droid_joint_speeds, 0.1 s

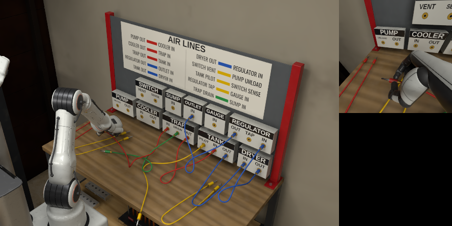R joints -28 21 119 -24 -10 75, 606 368 52, 3 56 -83, 100 -7 -2, 2, tips 25 46 154, 26 75 157, 9 64 89, -15 61 80, -31 59 73. Torso joints 438. Base. Camera -509 -989 1251, 66 53 -53, 62 -78 0

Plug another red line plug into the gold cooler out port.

[0.02, -0.13, -0.27, -1.73, 0.88, 1.76, 1.00, 0.000, 0.000, 0.000, 0.000, 0.000, 0.000, 0.000, 0.000, 0.000, 0.000, 0.000, 0.000, 0.000, 0.000, 0.000, 0.000, 0.000, 0.000, 0.00]
